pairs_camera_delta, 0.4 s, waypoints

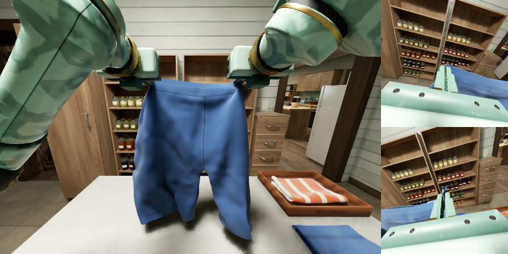R 135 -133 349, 0 -8 100, 100 1 0, 6. L -117 -128 350, 3 -7 100, 100 0 -3, 3. Base. Head 0 14. Camera 481, 0 -97 -25

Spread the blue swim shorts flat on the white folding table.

R: position x=+3 y=+0 z=+1 rotation rx=-0.1 ry=+0.7 rz=+0.0 grip=-2 | L: position x=-2 y=-1 z=+1 rotation rx=+0.1 ry=-0.6 rz=-0.1 grip=-3 | base forward=+0 left=+0 turn_left=+0.0
